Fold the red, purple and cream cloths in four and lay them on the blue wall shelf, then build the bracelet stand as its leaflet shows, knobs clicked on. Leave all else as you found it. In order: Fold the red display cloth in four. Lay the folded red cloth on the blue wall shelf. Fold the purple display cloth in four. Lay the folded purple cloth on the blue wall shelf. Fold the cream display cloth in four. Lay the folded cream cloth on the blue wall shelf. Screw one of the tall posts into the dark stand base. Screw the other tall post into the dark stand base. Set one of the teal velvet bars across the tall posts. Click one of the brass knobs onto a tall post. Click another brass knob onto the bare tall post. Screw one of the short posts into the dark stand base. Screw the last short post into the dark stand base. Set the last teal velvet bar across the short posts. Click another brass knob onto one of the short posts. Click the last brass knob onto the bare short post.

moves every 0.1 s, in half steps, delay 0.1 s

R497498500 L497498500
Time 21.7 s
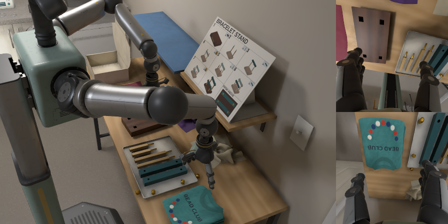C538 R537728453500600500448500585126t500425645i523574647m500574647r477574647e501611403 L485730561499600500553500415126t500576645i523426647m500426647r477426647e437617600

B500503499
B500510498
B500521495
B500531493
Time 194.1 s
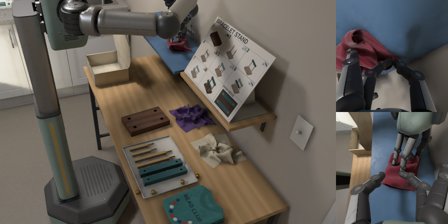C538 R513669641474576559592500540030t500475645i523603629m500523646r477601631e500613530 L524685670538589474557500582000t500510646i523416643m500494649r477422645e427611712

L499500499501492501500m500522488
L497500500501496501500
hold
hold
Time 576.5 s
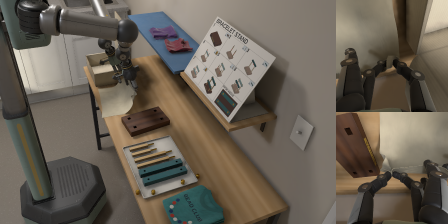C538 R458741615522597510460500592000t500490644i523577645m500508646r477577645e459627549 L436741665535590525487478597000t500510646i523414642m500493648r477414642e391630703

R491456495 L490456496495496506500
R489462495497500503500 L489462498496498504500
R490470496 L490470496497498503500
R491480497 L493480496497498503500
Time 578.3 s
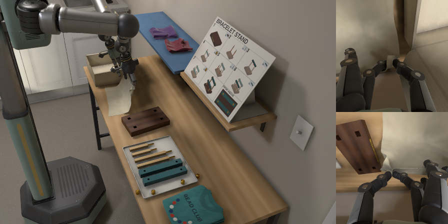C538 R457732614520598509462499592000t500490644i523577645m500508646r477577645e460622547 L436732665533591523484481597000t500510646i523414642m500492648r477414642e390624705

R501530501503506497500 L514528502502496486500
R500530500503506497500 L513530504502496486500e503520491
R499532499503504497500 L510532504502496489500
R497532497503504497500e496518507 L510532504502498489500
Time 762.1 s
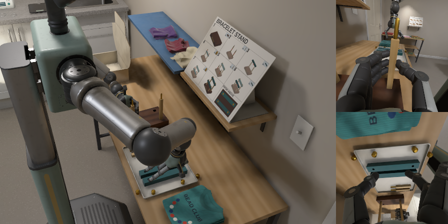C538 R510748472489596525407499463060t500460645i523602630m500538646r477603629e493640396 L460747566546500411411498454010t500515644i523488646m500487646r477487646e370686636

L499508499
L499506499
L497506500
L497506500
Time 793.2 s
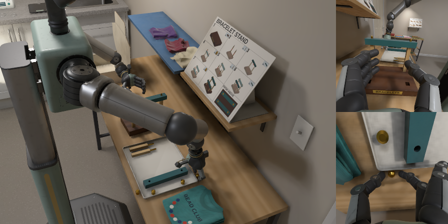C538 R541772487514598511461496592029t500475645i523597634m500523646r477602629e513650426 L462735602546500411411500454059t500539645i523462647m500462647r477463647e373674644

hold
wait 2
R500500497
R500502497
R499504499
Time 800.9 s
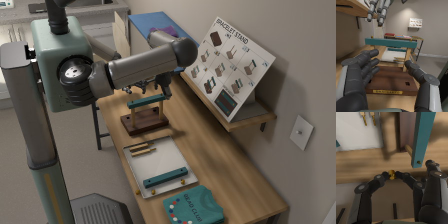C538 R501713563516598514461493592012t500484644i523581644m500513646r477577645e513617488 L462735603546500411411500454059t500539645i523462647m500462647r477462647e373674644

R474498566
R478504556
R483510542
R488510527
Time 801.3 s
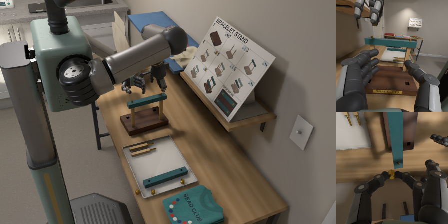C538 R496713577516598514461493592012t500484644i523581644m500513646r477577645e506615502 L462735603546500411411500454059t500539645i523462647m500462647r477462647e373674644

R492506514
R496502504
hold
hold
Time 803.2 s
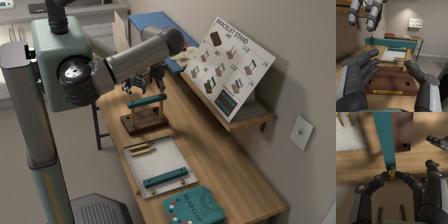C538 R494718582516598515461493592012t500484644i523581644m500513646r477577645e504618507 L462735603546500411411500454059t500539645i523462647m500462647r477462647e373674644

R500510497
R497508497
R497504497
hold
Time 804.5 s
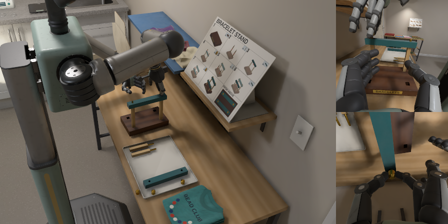C538 R494722582516598515460493592012t500484644i523581644m500513646r477577645e504621507 L462735603546500411411500454059t500539645i523462647m500462647r477463647e373674644

R498504496
R500504497
R500502497
hold
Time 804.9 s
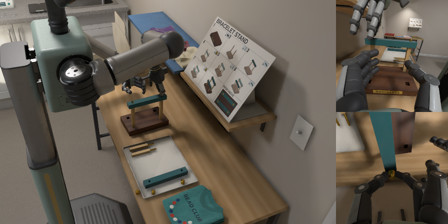C538 R494723582516598515461493592012t500484644i523581644m500513646r477577645e504622508 L462735603546500411411500454059t500539645i523462647m500462647r477463647e373674644

R497500497
hold
hold
hold
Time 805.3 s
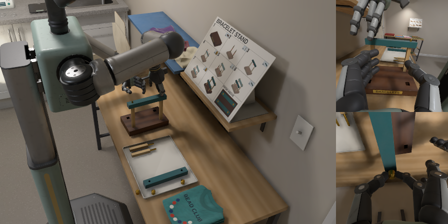C538 R494723582516598515461493592012t500484644i523581644m500513646r477577645e504622508 L462735603546500411411500454059t500539645i523462647m500462647r477463647e373674644

R500500497
hold
R498502496
hold
hold
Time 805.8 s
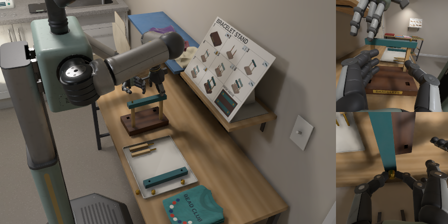C538 R494724582516598515461493592012t500484644i523581644m500513646r477577645e504623508 L462735603546500411411500454059t500539645i523462647m500462647r477463647e373674644

hold
R500500497
R500502497
hold
R499504499t500514494i500499500m500479490
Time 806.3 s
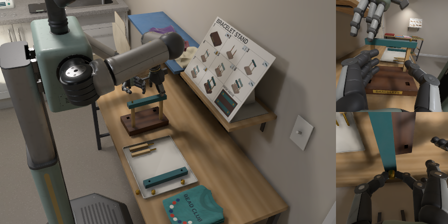C538 R494724582516598515461493592011t500484644i523581644m500513646r477577645e504623508 L462735603546500411411500454059t500539645i523462647m500462647r477462647e373674644

Rt500517492m500475487
R498502496t500520491i500499500m500471484
R498502496t500522489i500498501m500467481
Rt500524487m500463477
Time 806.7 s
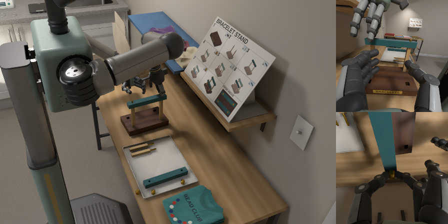C538 R494724582516598515461493592011t500485644i523579645m500513646r477577645e504623508 L462735603546500411411500454059t500539645i523462647m500462647r477463647e373674644

Rt500527485m500460473
hold
R498502496
R498504496t500526486
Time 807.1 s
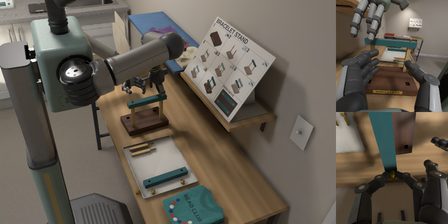C538 R494725582516598515461493592005t500487643i523578645m500510644r477577645e504623508 L462735603546500411411500454059t500539645i523462647m500462647r477463647e373674644

R500502497t500519490m500473483
Rt500516492i500499500m500477486
R501502499t500491504i500525484m500506505r500525484
Rm500504505
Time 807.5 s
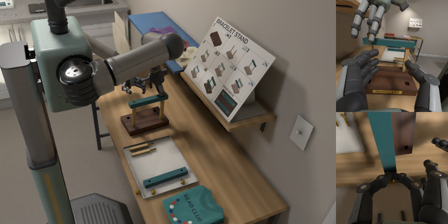C538 R494725582516598515461493592000t500492641i523578645m500503642r477578645e504624508 L462735603546500411411500454059t500539645i523462647m500462647r477462647e373674644

Rm500502504
Rm500498502
Rt500503499i500501499m500491495r500501500
Rt500515493i500497502m500476484r500496503
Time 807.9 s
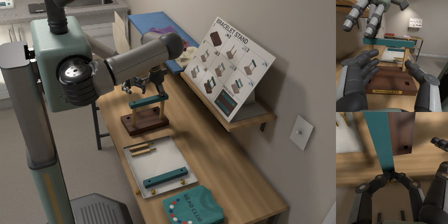C538 R494725582516598515461493592000t500488643i523602630m500504646r477602630e504623508 L462735603546500411411500454059t500539645i523462647m500462647r477463647e373674644

R501504496t500524486i500494505m500465471r500494505
R500500497t500523487i500493505r500494505
R498496496i500495504m500466473r500494505
R496492496t500493504i500509492m500505503r500506495
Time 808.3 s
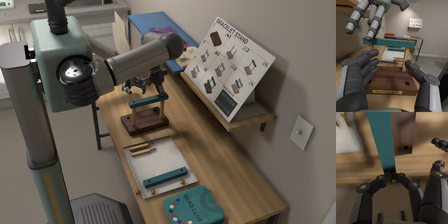C538 R494725582516598515460493592000t500491641i523592638m500502644r477596634e504624508 L462735603546500411411500454059t500539645i523462647m500462647r477462647e373674644

R491490495t500497504
R487488490t500498503e495490506
R487488490t500502502
R490488493t500504500
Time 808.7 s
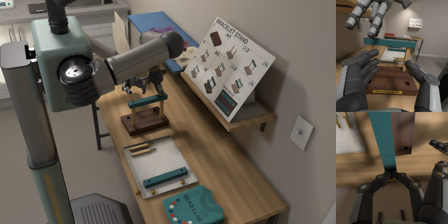C538 R492723581516598515461493592000t500488645i523598634m500506647r477602630e504622508 L462735603546500411411500454059t500539645i523462647m500462647r477462647e373674644

R496486496t500505500
R498486496t500505498i500504496m500492497
Rt500515492i500502498m500475486r500495504
Rt500525485i500499501m500462473r500494505
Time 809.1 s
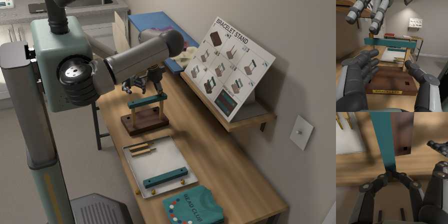C538 R491721581516598515461493592000t500492645i523598633m500505646r477602629e504620507 L462735603546500411411500454059t500539645i523462647m500462647r477463647e373674644

Rt500525484i500494504m500462472r500494505
Rt500518489i500490507m500471480r500494505
R500496497t500511493i500493505m500480487r500494505
R500492497t500504497i500493504m500489494r500493505
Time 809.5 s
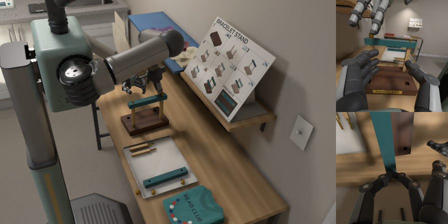C538 R491721581516598515461493592000t500493644i523590639m500504646r477595635e504620507 L462735603546500411411500454059t500539645i523462647m500462647r477463647e373674644

R498488496t500498499i500493504m500499499r500493504
R497488497i500498501r500494504
R500492497m500499499
R503496497i500503498r500498501
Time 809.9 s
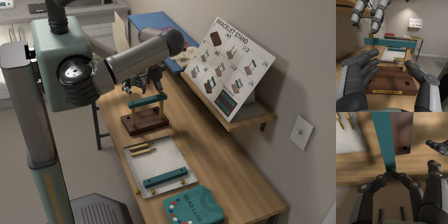C538 R491719581516598515460493592000t500490643i523584642m500505646r477588640e504619507 L462735603546500411411500454059t500539645i523462647m500462647r477463647e373674644

R506496497t500501500i500504497r500502498
R510498498t500497501i500517487m500503501r500516488
R514500500t500498501m500502502
R516500498t500499501
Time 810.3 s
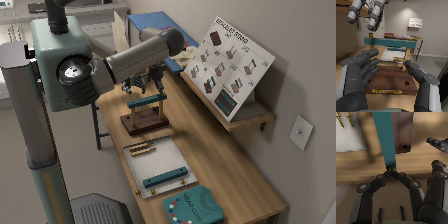C538 R493719581516598515460493592000t500489644i523595635m500506646r477595635e504619506 L462735603546500411411500454059t500539645i523462647m500462647r477463647e373674644

R514498497
R511498497t500501501m500499500
R506498497t500502500
R501498499t500503500m500498499
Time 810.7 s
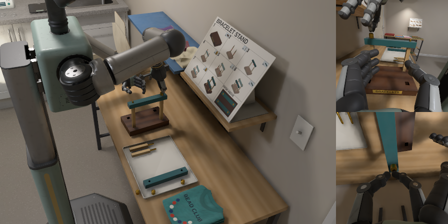C538 R496719581516598515460493592001t500488645i523602629m500507647r477602630e505619506 L462735603546500411411500454059t500539645i523462647m500462647r477463647e373674644

Rt500503500
Rt500503500
Rt500504500
Rt500506497i500499501m500488494
R498500496t500517491i500497503m500472483r500497502
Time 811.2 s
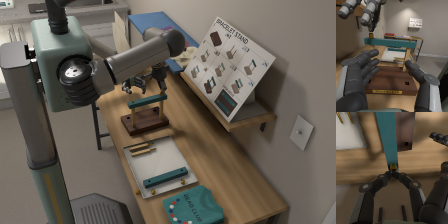C538 R496719581516598515460493592000t500491645i523602629m500506647r477602630e505619506 L462735603546500411411500454059t500539645i523462647m500462647r477463647e373674644

Rt500511494i500494505m500481490r500493505
R498502496t500503498i500494505m500492497r500494505
Rt500500499i500494505m500496499r500494505
R497500497t500500499i500494505m500497498r500493505
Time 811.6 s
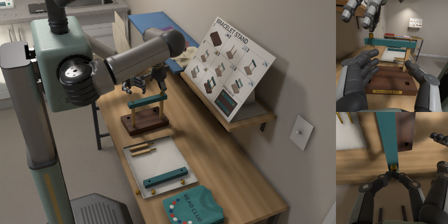C538 R496719581516598515460493592000t500492644i523597634m500505646r477596634e505619506 L462735603546500411411500454059t500539645i523462647m500462647r477463647e373674644

Ri500493505
Rt500501499i500497502
R498498496
Ri500499500
Ri500499500m500497499
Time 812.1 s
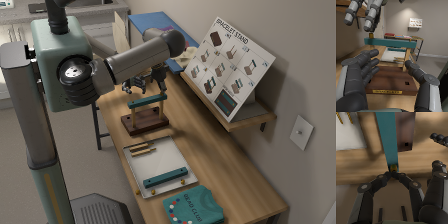C538 R496719581516598515460493592000t500490644i523591638m500505646r477590639e505620506 L462735603546500411411500454059t500539645i523462647m500462647r477463647e373674644

R500500497r500501500
R500502497i500501500
R498504496
R497504497r500502499
R498506496m500497499r500503498
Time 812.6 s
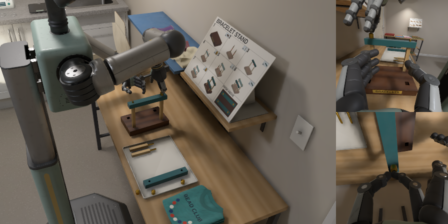C538 R496720581516598515461493592000t500490644i523591638m500504646r477591638e505620506 L462735603546500411411500454059t500539645i523462647m500462647r477463647e373674644

Ri500501499r500504497
hold
Rm500498500
Ri500499500
hold
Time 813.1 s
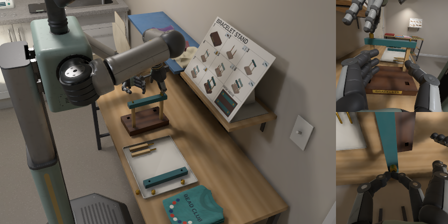C538 R496720581516597515461492592000t500489644i523591638m500503645r477594636e505620506 L462735603546500411411500454059t500539645i523462647m500462647r477463647e373674644

Rt500502499m500499500
R500506497
R500508497
R498510496t500501499
R498512496
Rm500500501
hold
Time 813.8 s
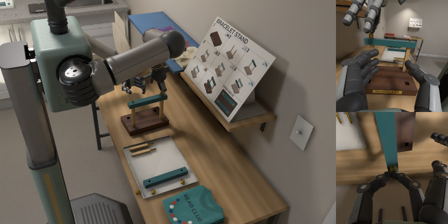C538 R496720581516597515461492592000t500488644i523590638m500502644r477594636e505621506 L462735603546500411411500454059t500539645i523462647m500462647r477463647e373674644

Rm500501501
hold
hold
hold
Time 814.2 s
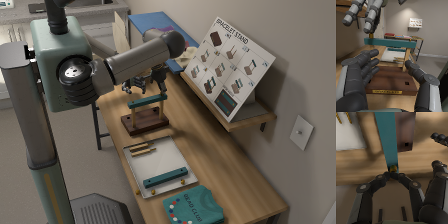C538 R496721581516597515461492592000t500488644i523590638m500502644r477594636e505621506 L462735603546500411411500454059t500539645i523462647m500462647r477463647e373674644

R498506496t500501500
R498502496
R498498496m500501502
R498496496t500501499
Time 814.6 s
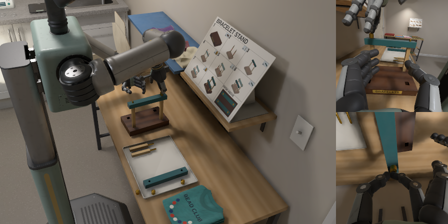C538 R496720581516597515461493592000t500488644i523590638m500503644r477594636e505620506 L462735603546500411411500454059t500539645i523462647m500462647r477463647e373674644

R498494496m500501501
R497494497504500501500
R497494500506498503500t500515493i500501499m500479487r500502498
R497496500507498504500t500528482i500499501m500462468r500501499
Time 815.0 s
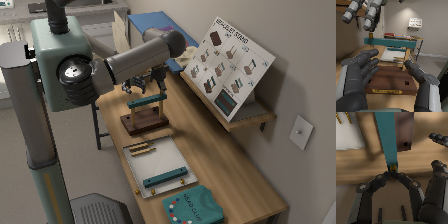C538 R496719581516597517460491591000t500489643i523590638m500504645r477595636e506620505 L462735603546500411411500454059t500539645i523462647m500462647r477463647e373674644

R496496502509498503500t500531478i500495503m500459461r500497502
R496498502t500524483i500493504m500466470r500493505
Rt500518489i500493504m500472479r500492505
R497498500501500501500t500511493i500493504m500480486r500493504
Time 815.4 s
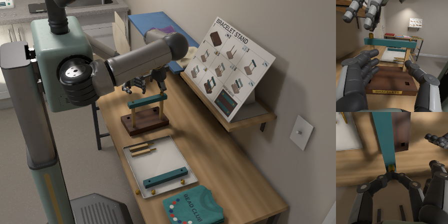C538 R496719582514597521460486590000t500492641i523585641m500502644r477588641e507621502 L462735603546500411411500454059t500539645i523462647m500462647r477463647e373674644

R499498499t500505497i500493503m500488493r500494503
Rt500499500i500493503m500498499r500493503
Rt500495501i500493503m500505502r500497501
Ri500501500r500502498
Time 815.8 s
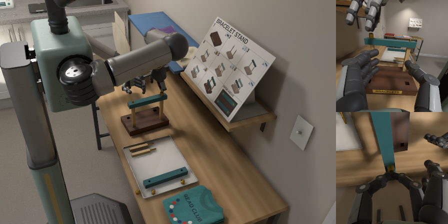C538 R496719582513597521460486590000t500489642i523577645m500503644r477579645e507621502 L462735603546500411411500454059t500539645i523462647m500462647r477462647e373674644

Ri500507497r500505497
Rt500514493i500511495m500478486r500508495
Rt500529482i500508496m500460466r500506497
Rt500532477i500499500m500459459r500499501
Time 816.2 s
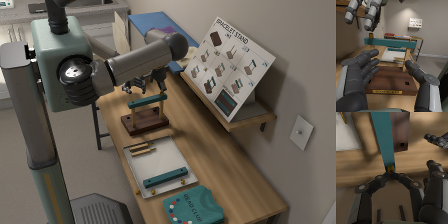C538 R496719582513597521460486590000t500490641i523584642m500502642r477584642e507621502 L462735603546500411411500454059t500539645i523462647m500462647r477463647e373674644

Rt500525483i500493504m500466470r500493504
Rt500519488m500472478
Rt500512493i500493503m500479486r500493503
Rt500506496i500493503m500487492r500493503
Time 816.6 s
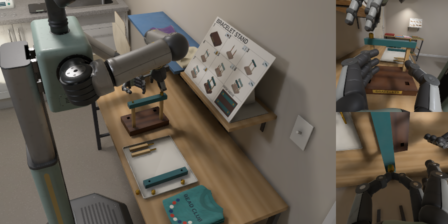C538 R496719582513597521460486590000t500492640i523579645m500502642r477579645e507621502 L462735603546500411411500454059t500539645i523462647m500462647r477462647e373674644

Rt500501499i500493503m500495498r500493503
Rt500496502i500493503m500504503r500493503
Rt500496502i500501499m500505503r500501499
Ri500510495r500509496
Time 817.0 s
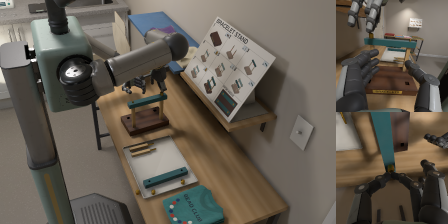C538 R496719582513597521460486590000t500488641i523571648m500504644r477572648e507621502 L462735603546500411411500454059t500539645i523462647m500462647r477463647e373674644

Rt500507498i500515493m500489495r500515493
Rt500523489i500513494m500467477r500512494
Rt500534477i500505498m500456457r500505497
Rt500528481i500494503m500462465r500495502
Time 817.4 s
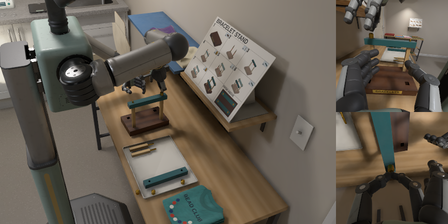C538 R496719582513597521460486590000t500491641i523585641m500502643r477585642e507621502 L462735603546500411411500454059t500539645i523462647m500462647r477463647e373674644

Rt500522486i500493504m500468473r500493504
Rt500515490i500493504m500474481r500493503
Rt500509494i500493503m500482488r500493503
Rt500503498i500493503m500490495r500493503
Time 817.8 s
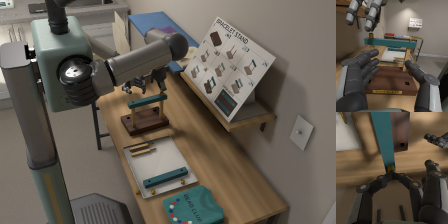C538 R496719582513597521460486590000t500492640i523579645m500503643r477578645e507621502 L462735603546500411411500454059t500539645i523462647m500462647r477462647e373674644

Rt500497501i500493503m500500501r500493503
Rt500495502i500498500m500505503r500496501
Ri500506497r500506497
Rt500501500i500513494m500498499r500513494
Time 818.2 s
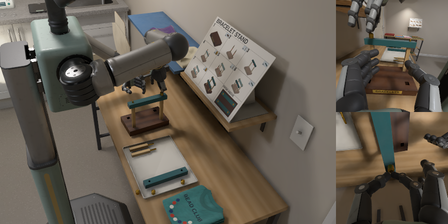C538 R496719582513597521460486590000t500488641i523572648m500505645r477571647e507621502 L462735603546500411411500454059t500539645i523462647m500462647r477462647e373674644

Rt500517491i500514493m500474482r500515493
Rt500531480i500508496m500458462r500508496
Rt500531478i500498501m500460460r500499501
Rt500524484i500493504m500466470r500493504
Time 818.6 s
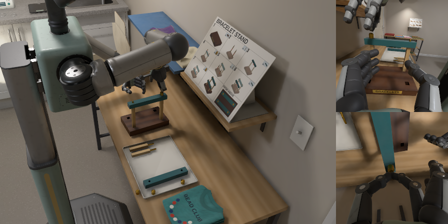C538 R496719582513597521460486590000t500491640i523586641m500502642r477585641e507621502 L462735603546500411411500454059t500539645i523462647m500462647r477463647e373674644

Rt500518489m500472478
Rt500512493i500493503m500479485r500493503
Rt500506497i500493503m500486492r500493503
Rt500500499i500493503m500494498r500493503
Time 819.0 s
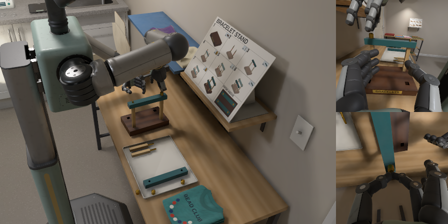C538 R496719582513597521460486590000t500492640i523577646m500503643r477577645e507621502 L462735603546500411411500454059t500539645i523462647m500462647r477463647e373674644

Rt500495502i500493503m500503503r500493503
Rt500495502i500501499m500504503r500501499
Ri500509495r500509496
Rt500510496i500515493m500485491r500515493
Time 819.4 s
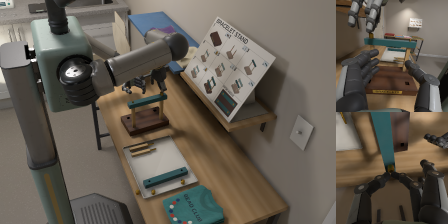C538 R496719582513597521460486590001t500487641i523572648m500506645r477573647e507621502 L462735603546500411411500454059t500539645i523462647m500462647r477463647e373674644

Rt500525486i500512494m500465472r500512494
Rt500534477i500504498m500457456r500504498
Rt500528481i500494503m500463464r500494503
Rt500521486m500468473
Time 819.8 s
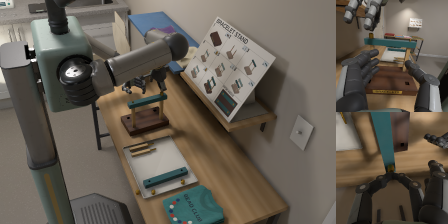C538 R496719582513597521460486590000t500492640i523584642m500502643r477585642e507621502 L462735603546500411411500454059t500539645i523462647m500462647r477462647e373674644

Rt500515491i500493503m500475481r500493503
Rt500509495i500493503m500482488r500493503
Rt500503498i500493503m500490494r500493503
Rt500497501i500493503m500498500r500493503
